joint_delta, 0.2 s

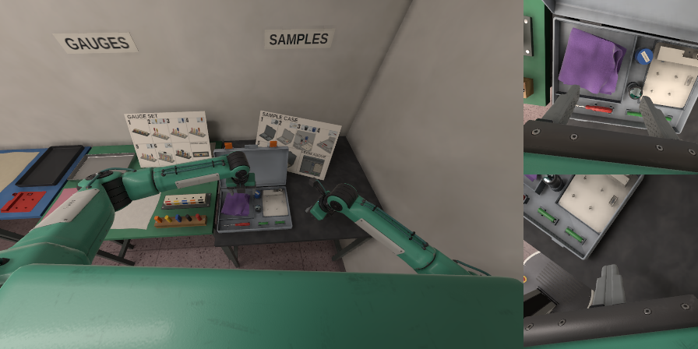R joints 13 43 -41 118 41 -75 -2, 462 -190 131, 23 27 -94, 77 -64 0, 0. L joints 57 30 -83 99 55 -83 74, 536 94 147, 8 1 -100, 8 -100 0, 84. Torso joints 815. Base. Camera 129 1 818, 60 2 -80, 2 -100 0

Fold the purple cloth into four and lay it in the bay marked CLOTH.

L499500500498499501499460 B500500500
